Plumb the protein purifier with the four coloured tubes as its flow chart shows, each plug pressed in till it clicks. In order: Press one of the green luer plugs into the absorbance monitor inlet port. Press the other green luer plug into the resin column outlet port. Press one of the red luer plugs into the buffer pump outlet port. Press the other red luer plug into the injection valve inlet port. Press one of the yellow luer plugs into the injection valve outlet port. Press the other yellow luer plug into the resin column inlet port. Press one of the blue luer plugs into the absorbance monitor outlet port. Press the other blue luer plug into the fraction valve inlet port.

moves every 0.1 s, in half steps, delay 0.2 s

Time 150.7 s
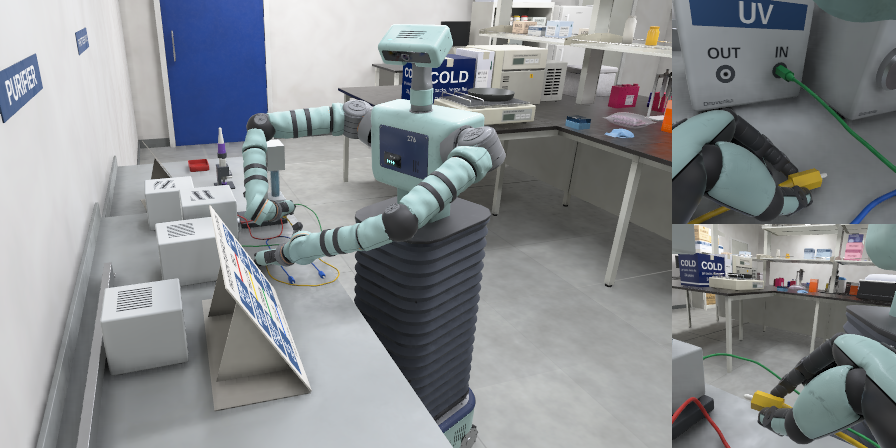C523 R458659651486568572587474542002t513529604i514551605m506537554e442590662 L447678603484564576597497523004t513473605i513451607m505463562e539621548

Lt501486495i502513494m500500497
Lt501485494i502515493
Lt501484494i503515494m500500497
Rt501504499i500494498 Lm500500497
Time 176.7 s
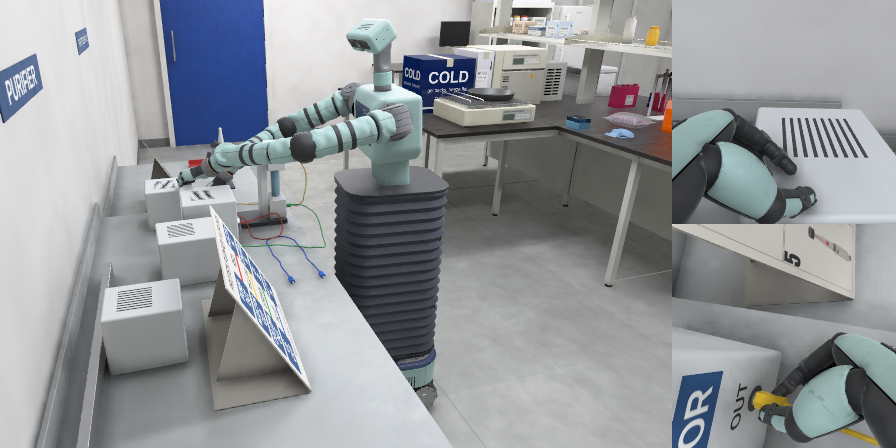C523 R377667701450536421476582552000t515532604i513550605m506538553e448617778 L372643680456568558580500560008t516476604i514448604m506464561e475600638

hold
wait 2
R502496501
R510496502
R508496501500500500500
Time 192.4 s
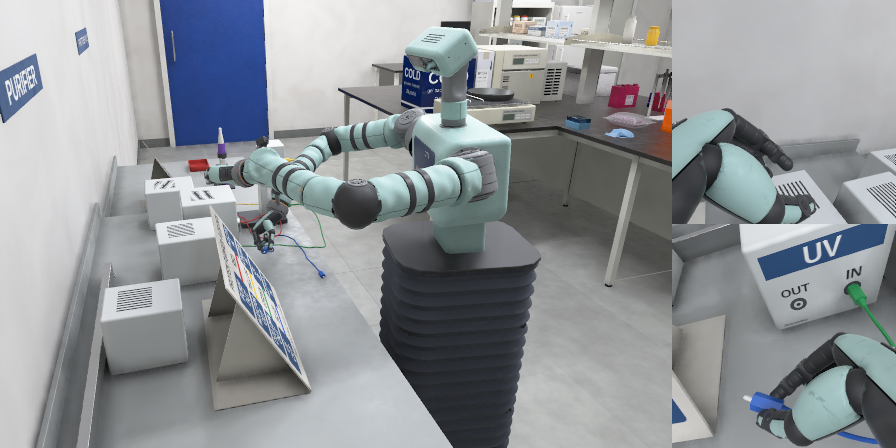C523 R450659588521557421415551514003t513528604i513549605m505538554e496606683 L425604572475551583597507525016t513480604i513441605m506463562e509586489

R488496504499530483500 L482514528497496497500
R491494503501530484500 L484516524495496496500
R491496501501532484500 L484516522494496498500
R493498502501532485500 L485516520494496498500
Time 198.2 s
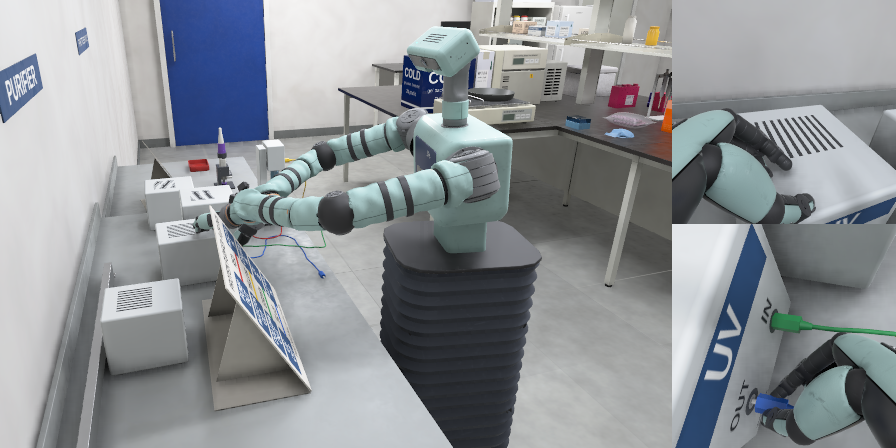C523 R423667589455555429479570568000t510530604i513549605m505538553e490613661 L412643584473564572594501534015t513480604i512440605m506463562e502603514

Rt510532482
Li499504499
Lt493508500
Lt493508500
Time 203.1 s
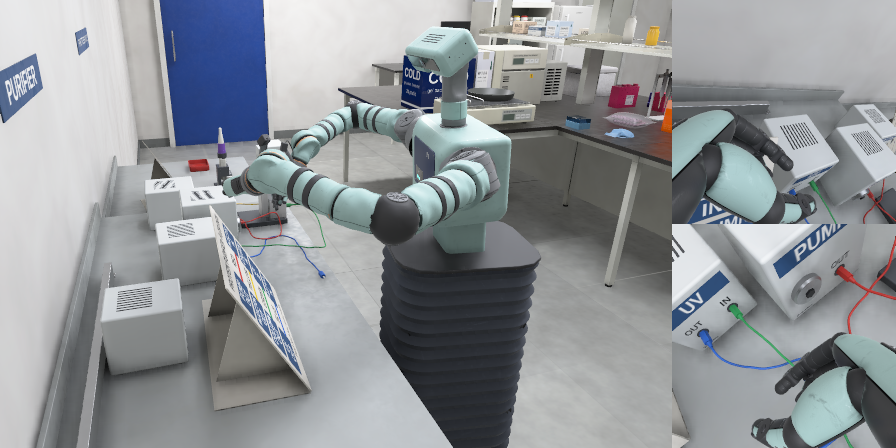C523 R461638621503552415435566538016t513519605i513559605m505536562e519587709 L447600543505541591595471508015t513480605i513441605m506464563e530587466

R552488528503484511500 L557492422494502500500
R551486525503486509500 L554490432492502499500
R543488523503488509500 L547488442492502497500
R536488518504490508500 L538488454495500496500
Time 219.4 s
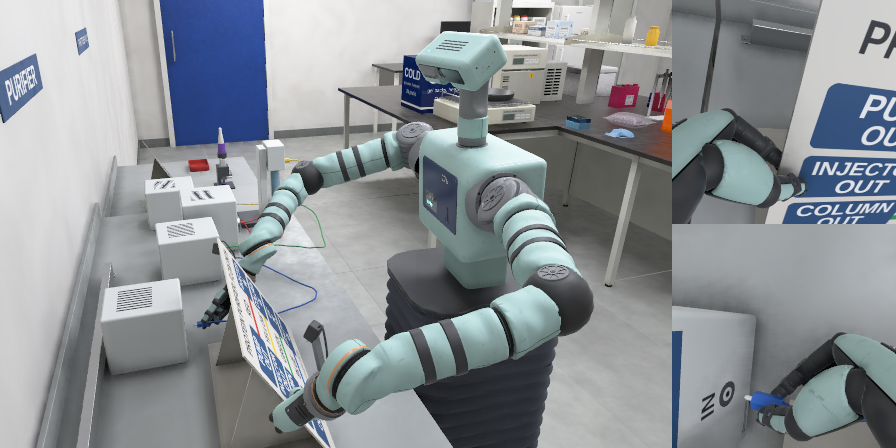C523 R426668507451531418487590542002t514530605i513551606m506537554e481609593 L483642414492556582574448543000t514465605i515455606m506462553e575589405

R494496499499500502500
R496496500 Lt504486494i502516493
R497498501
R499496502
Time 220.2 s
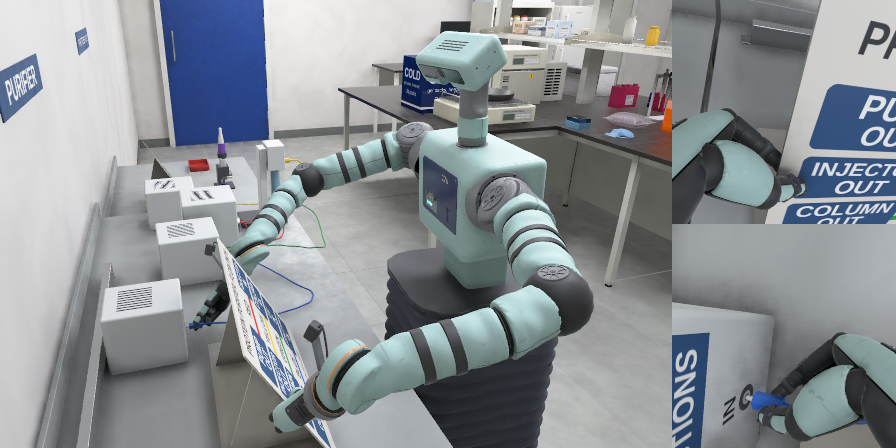C523 R423668506451530418486590541002t514530605i513551606m506537554e481609591 L483642414492556582574448543000t513465605i514455605m506462553e575589406

R499496502t503521492i504479491m500500501
R496496500t504530485i506471484
R494496499t505535480i507467480m500501500
R492496499t505536479i508466478m500501499
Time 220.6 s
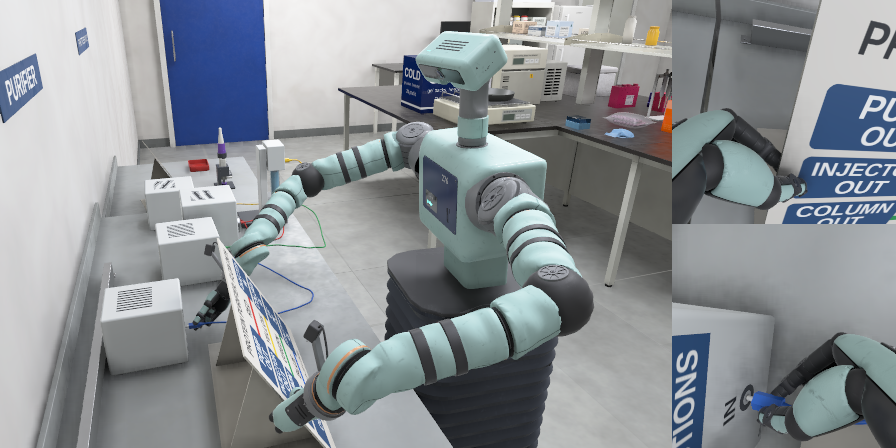C523 R422667505451530418486590542001t514530605i513550605m506537554e481609591 L483642414492556582574448543000t513465605i514455605m506462553e575589406

R490496498
R486496496i508465478m500500499
R485494493
R485494493
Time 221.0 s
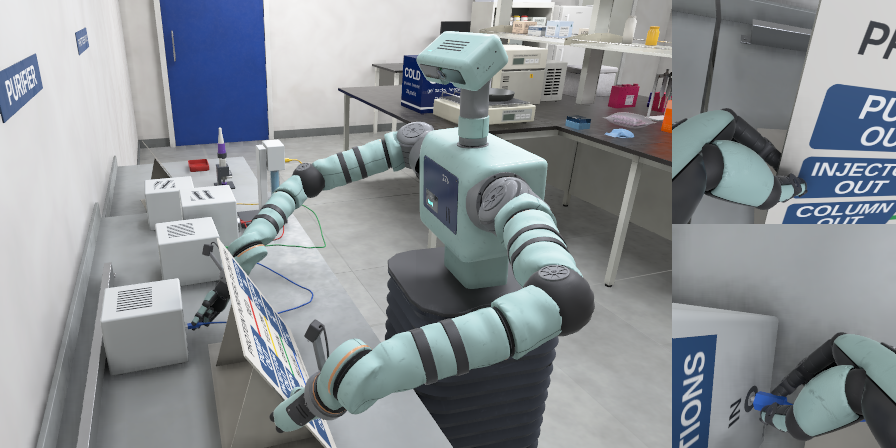C523 R421667505451530418486590542000t513532604i513550605m506538554e481609590 L484642414492556582574448543000t513465605i514455605m506462553e575589406

hold
R492494499t509534480
hold
hold
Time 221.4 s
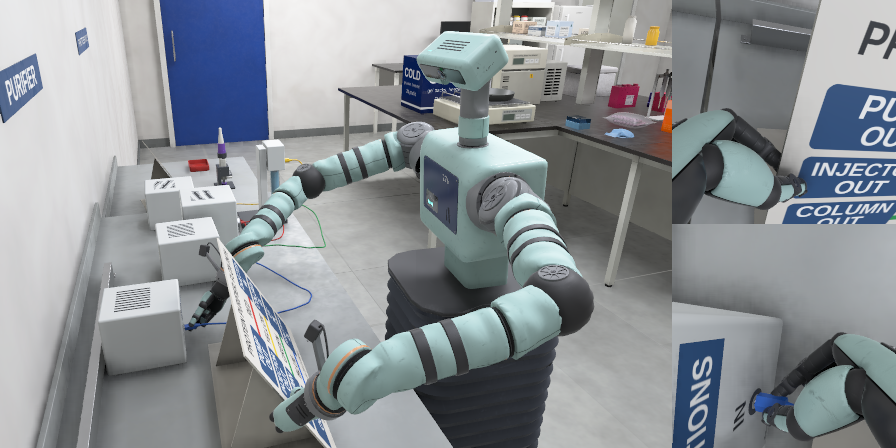C523 R420667504451531418486590542000t511532604i513550605m506538553e482609588 L483642414492556582574448543000t513465605i514455605m506462553e575589406

hold
Lt503486494i503515493
hold
R499496502
R505496504
R506496505
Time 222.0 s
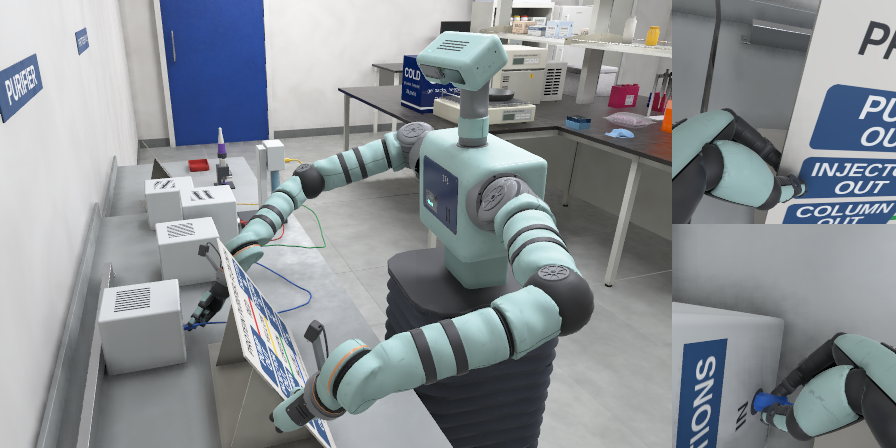C523 R419667504451530418486590542000t512532604i513550605m506538553e482609588 L483642414492556582574448543000t513465604i514455605m506462553e575589406

hold
hold
Rt505529484i506471484
Rt502512496i502488496
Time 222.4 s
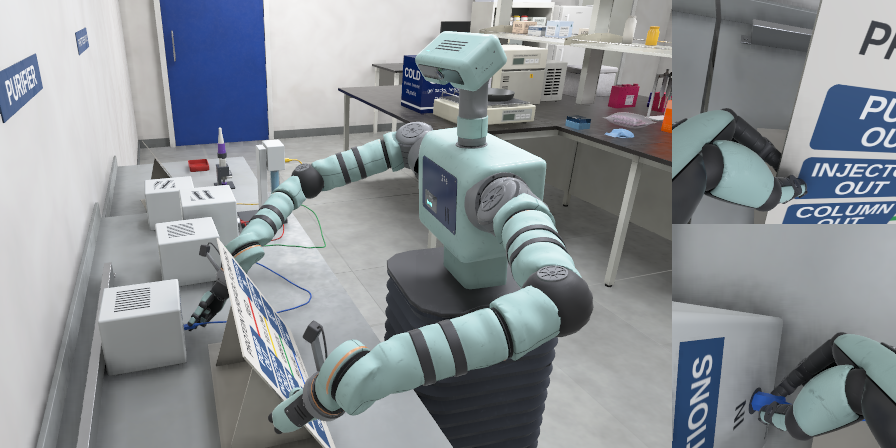C523 R420667504451530418486590542000t514531604i513550605m506538553e481609589 L483643413492556582574448543000t513466604i514456605m506462553e575589405

Rt500499500i500501500
Rt500499500i500501500
Rt500499500i500502500
Rt500499500i500502500
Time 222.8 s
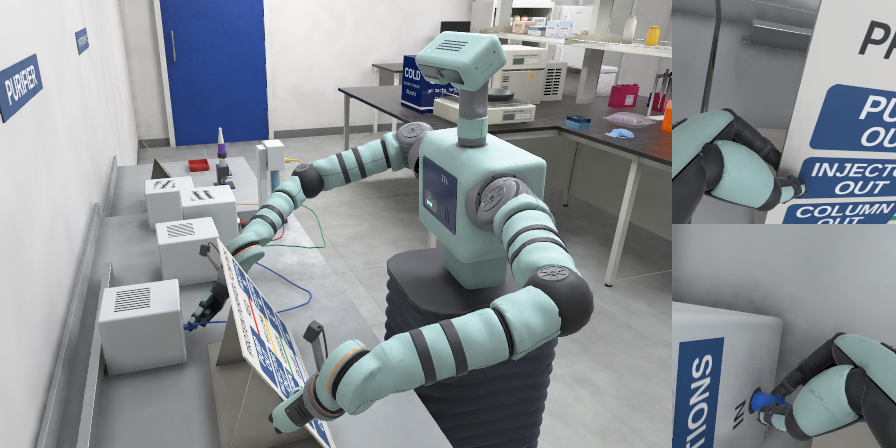C523 R420667504451530418486590542003t514529605i513552606m506538553e481609589 L483643413492556582574448543000t513466604i514456605m506462553e575589405

Rt500495499i500504499m500500501
R503498503t500493499i500504499m500498503
Rt499495500i499502500m500498504
Rt499498500m500500505
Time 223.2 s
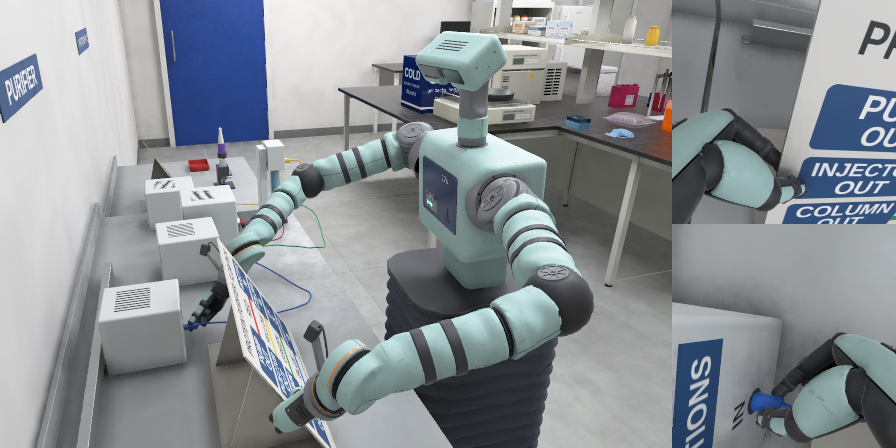C523 R420667505451530418486590542007t514527604i513554605m506538553e481609589 L483643414492556582574448543000t513466604i514455605m506462553e575589406

R505496504t499496500i500503500m500500505
R517492516
R529486533m499500504
R535476553502498496500i500501500m499500502
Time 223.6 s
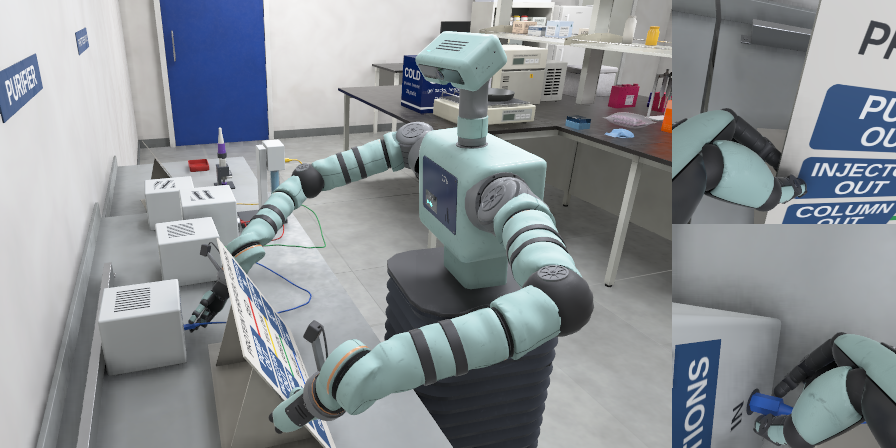C523 R421667505451530418486590542013t513522604i513557605m506536559e481609592 L483643414492556582574448543000t513466604i514456605m506462553e575589405

R539466568503498493500
R537456578506496487500m500500501
R533450583507494484500
R535450586507490485500
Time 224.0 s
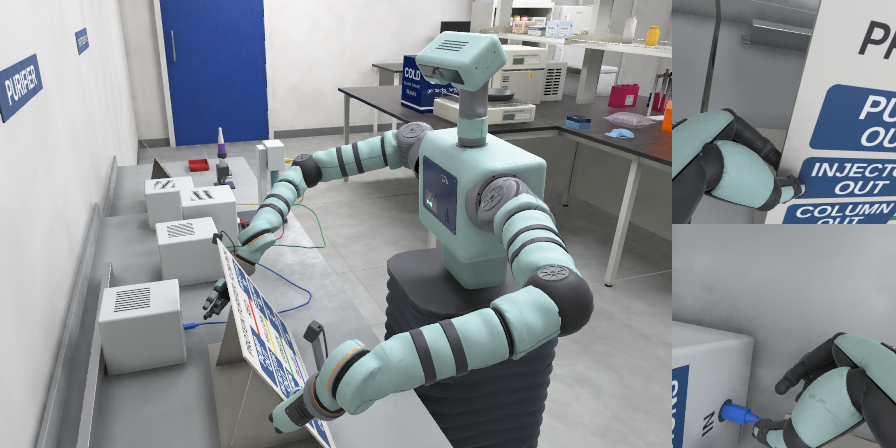C523 R427663515452532418488590543016t512520604i513559605m505536562e480605604 L483643414492556582574448543000t513466604i514455605m506462553e575589406

R542454587504488486500e518444581
R545456584502488490500e526448582
R550456582501488494500
R553456581497488497500
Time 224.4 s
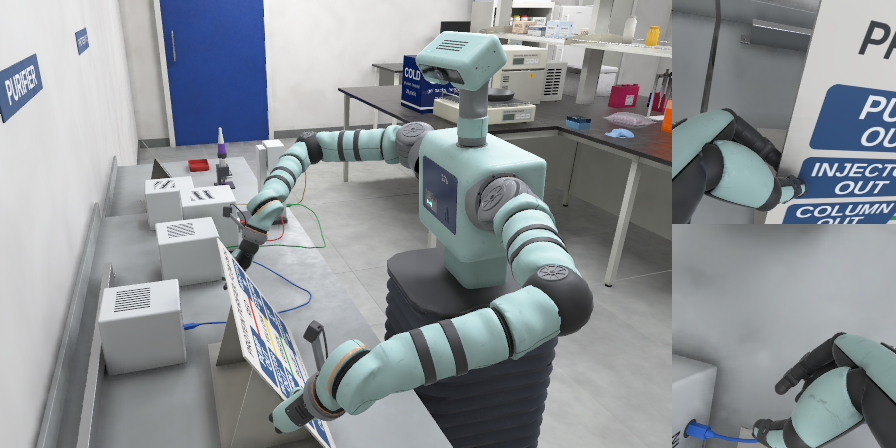C523 R437652536462541417495588546016t512519604i513559605m505536562e485590627 L483642414492556582574448543000t513466604i514455605m506462553e575589406

R553454581498488499500
R555452578499488502500
R557448572500490504500
R558442566502492505500
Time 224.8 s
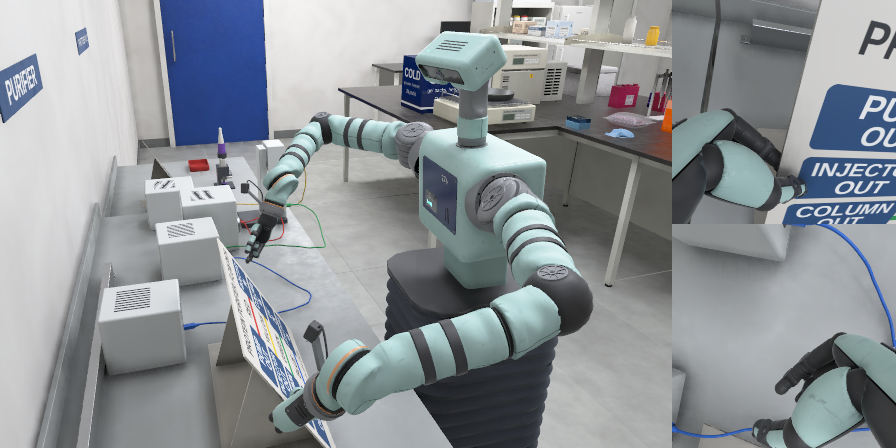C523 R448643553469541414492589545016t512519604i513559605m505536562e496581645 L483642414492556582574448543000t513466604i514456605m506462553e575589405

R559438560503494508500
R556438552503494508500
R550442545504496506500
R541452536503498503500
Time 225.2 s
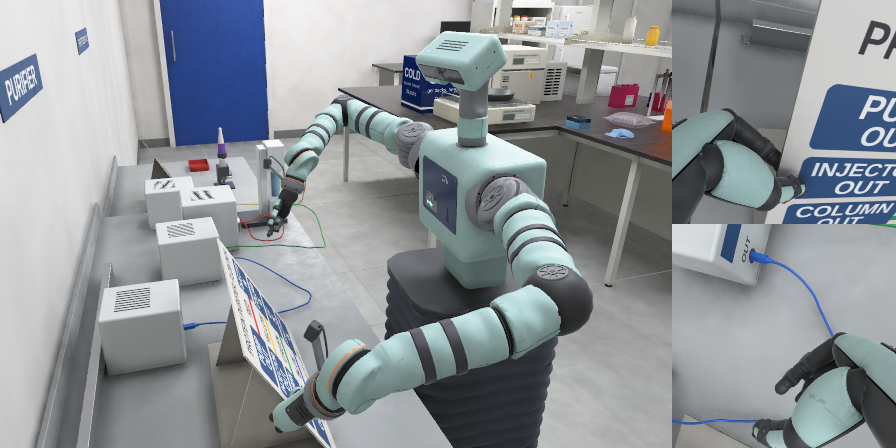C523 R461631567471541414485587546016t512519604i513559605m505536562e512571657 L483642414492556582574448543000t513466604i514455605m506462553e575589406

R531462527503498503500
R519476515501498503500
hold
hold
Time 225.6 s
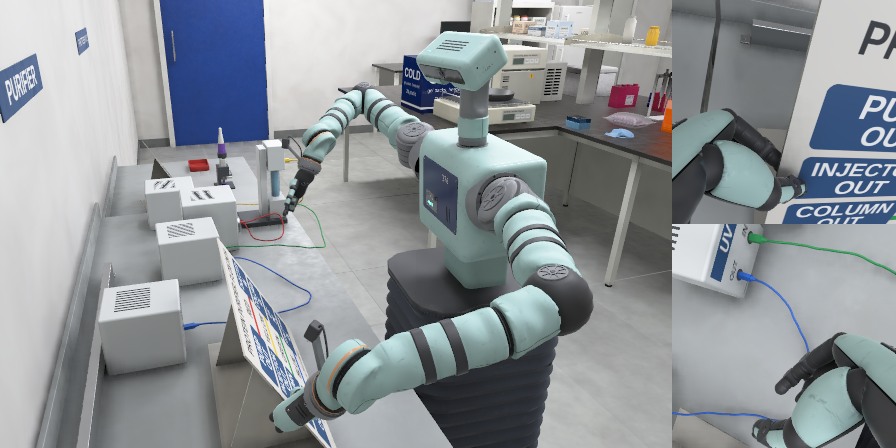C523 R469622574470542414481585548016t512519604i513559605m505536562e523566662 L483642414492556582574448543000t513466604i514455605m506462553e575590406

R501498503
hold
L495496502500502500500
L484496501500506500500
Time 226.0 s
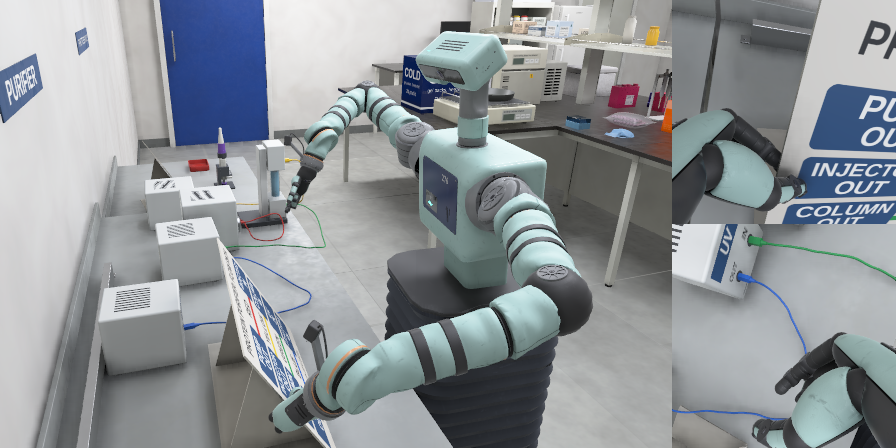C523 R469621574470542414481586548016t512519604i513559605m505536562e523566662 L483643414492556582574448543000t513466604i514455605m506462553e575590406

L472496503499510502500
L464496508499514502500
L463496518500514500500
L467496529500512500500
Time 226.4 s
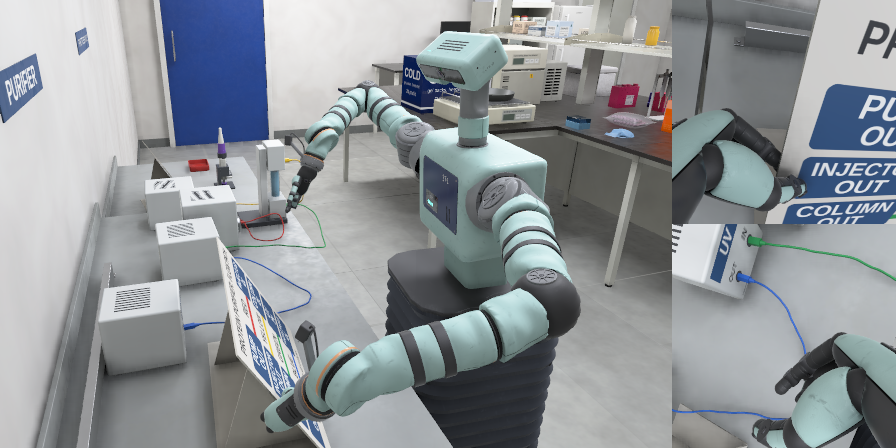C523 R469621574470542414481586548016t512519604i513559605m505536562e523566662 L479643414497556583576448539000t513466604i514455605m506462553e567593407

L474496539498508499500
L481496546498506499500
L488496550
L493496549
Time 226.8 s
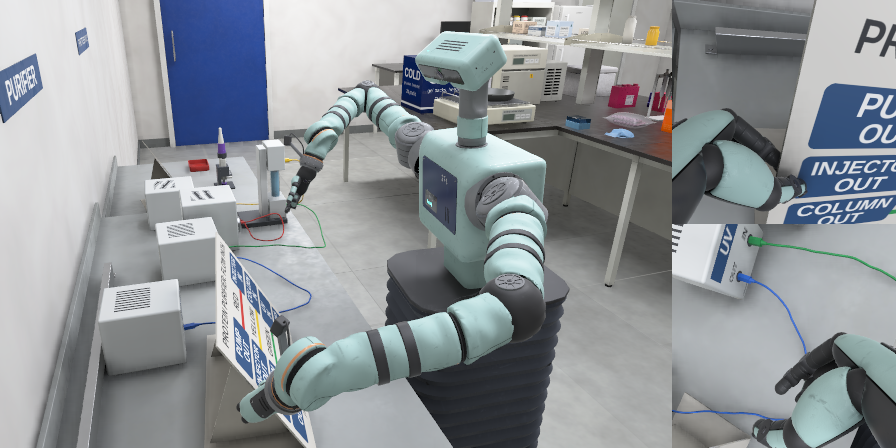C523 R469621574471542414481586548016t512519604i513559605m505536562e523566662 L471643421504556582579447532000t513466604i514456605m506462553e560595409

L495496544
L496496538
L496496529
L498496519
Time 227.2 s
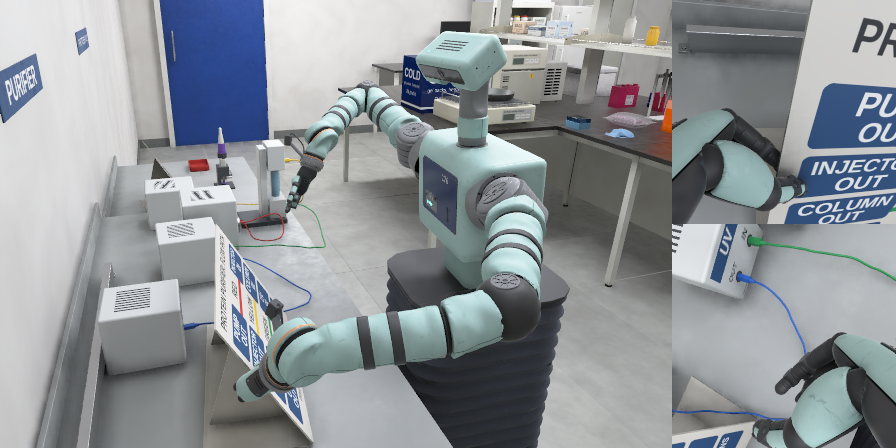C523 R469621574471542414481586548016t512519604i513559605m505536562e523566662 L470643431505557582579448532000t513466604i514456605m506462553e560595409

hold
L503496503
hold
hold
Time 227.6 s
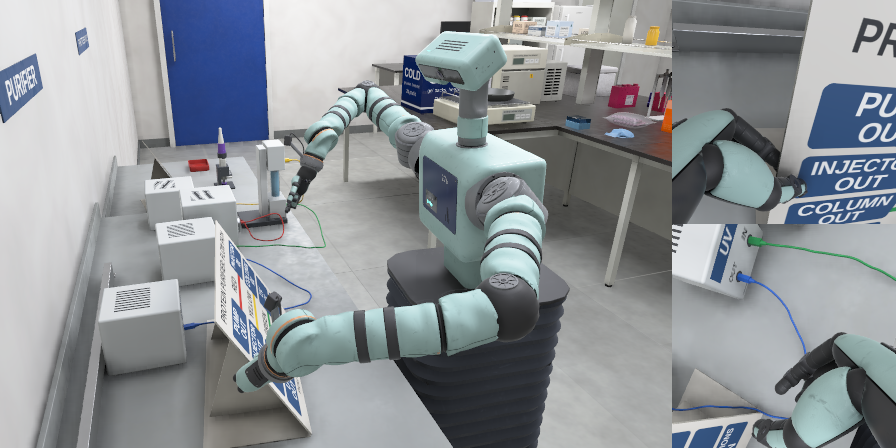C523 R469621574471542414481586548016t512519604i513559605m505536562e523566662 L469643434505557582579448532000t513466604i514456605m506462553e559595409

L493496506500502500500
L484496510500504500500
L477496521499506502500t502486495
L476496529499506502500
